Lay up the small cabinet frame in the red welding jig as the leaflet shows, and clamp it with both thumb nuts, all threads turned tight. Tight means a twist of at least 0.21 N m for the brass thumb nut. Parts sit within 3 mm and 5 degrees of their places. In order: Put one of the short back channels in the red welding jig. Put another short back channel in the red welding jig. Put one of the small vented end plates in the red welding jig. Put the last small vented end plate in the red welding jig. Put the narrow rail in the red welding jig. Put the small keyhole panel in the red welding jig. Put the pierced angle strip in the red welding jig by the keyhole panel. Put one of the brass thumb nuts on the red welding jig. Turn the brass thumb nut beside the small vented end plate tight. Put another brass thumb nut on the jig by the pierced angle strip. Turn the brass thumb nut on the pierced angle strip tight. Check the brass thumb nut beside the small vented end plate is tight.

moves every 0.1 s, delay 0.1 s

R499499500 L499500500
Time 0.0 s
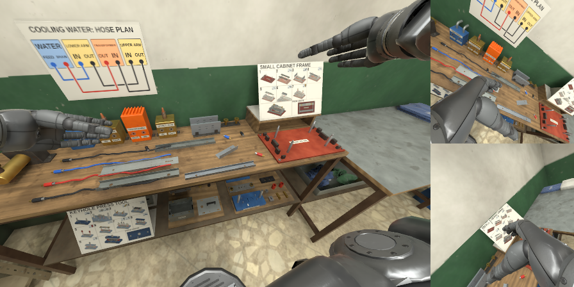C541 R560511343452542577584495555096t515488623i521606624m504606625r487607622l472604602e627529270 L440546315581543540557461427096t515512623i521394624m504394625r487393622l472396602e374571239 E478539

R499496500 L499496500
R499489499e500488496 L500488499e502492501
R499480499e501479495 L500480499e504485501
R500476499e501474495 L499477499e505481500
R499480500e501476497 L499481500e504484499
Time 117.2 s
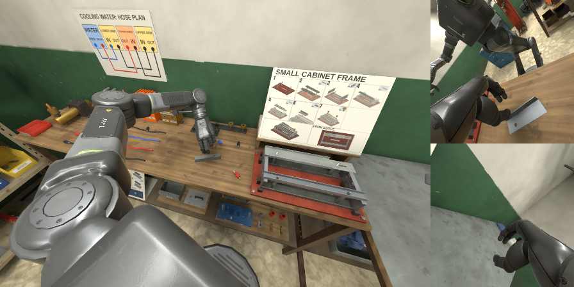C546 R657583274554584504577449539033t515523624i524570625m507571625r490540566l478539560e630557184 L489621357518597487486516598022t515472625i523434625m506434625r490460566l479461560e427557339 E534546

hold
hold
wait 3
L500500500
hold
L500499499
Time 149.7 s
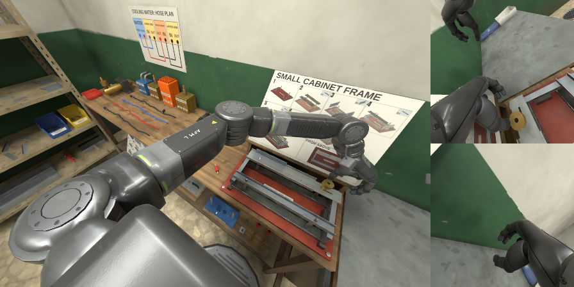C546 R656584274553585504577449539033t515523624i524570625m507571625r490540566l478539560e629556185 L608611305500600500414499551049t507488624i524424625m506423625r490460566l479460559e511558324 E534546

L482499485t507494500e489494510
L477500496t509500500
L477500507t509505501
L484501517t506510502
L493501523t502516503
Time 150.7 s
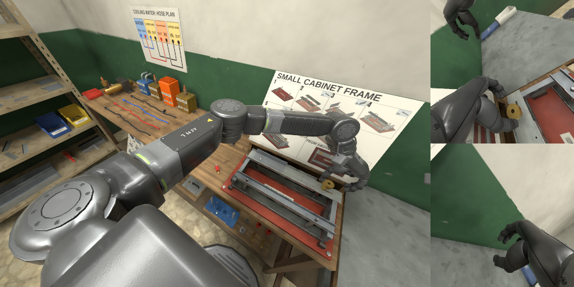C546 R657583274554584504577449539033t515523624i524570625m507571625r490540566l478539560e630557185 L606611308500600500414500550059t520498624i524424625m506423625r490460566l479460559e509558326 E534546

L504499478t491487500
L491498478t497485500e496494505
L482498483t505486500e488493511
L477498494t511491501e484495514
L477499503t513499502e483498513
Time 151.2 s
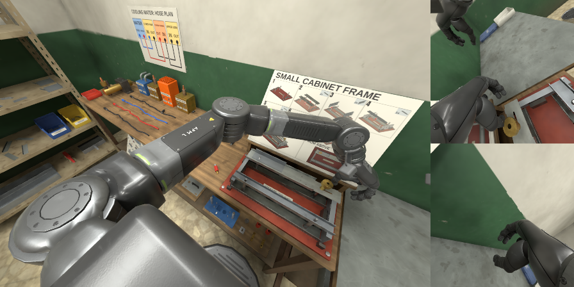C546 R656584274553584504577449538033t515523624i524570625m507571625r490540566l478539560e628557185 L604611301500600501414500551035t500474621i524424625m506423625r490460566l479460559e508557326 E534546

L482499515t512509503
L491500522t511517504
L502500524t507525505
L509500521t500532505
L513501513t494536505
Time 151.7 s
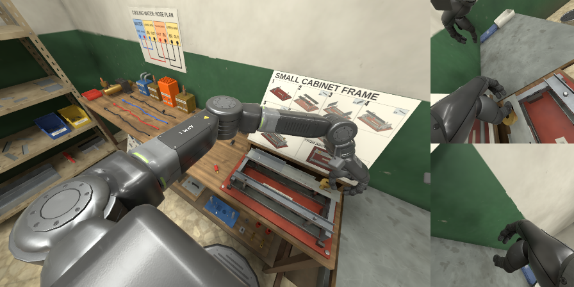C546 R656583275553584504577449538033t515523624i524570625m507571625r490540566l478539560e629557186 L602611306500600499414501551023t529461620i524424625m506423625r490460566l479460559e505557330 E534546

L514501504t487538504
L508502494t485539502
L500503487t487535500
L496504485t487530498
L495504486t491526497
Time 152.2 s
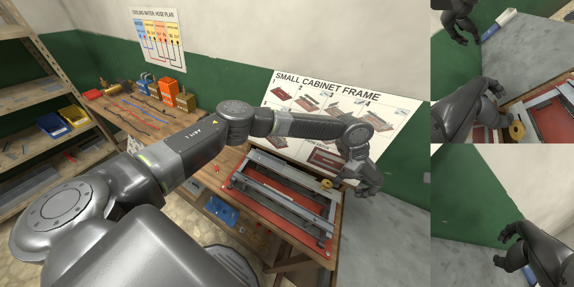C546 R656584274553584504577449539033t515523624i524570625m507571625r490540566l478539560e629557186 L609610302500600500414500550046t516485625i524424625m506423625r490460566l479460559e511557324 E534546

L495504491t494521497
Lt498516498
Lt502512499
Lt504508499
Lt506506499
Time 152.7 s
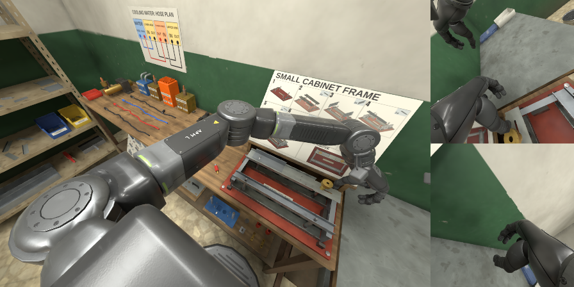C546 R656583274553584504577449539033t515523624i524570625m507571625r490540566l478539560e629557186 L609610298500600501414500551054t508493624i524424625m506423625r490460566l479460559e512557323 E534546

Lt507504499
Lt507502499
Lt507500500
Lt505499500
Lt503499500
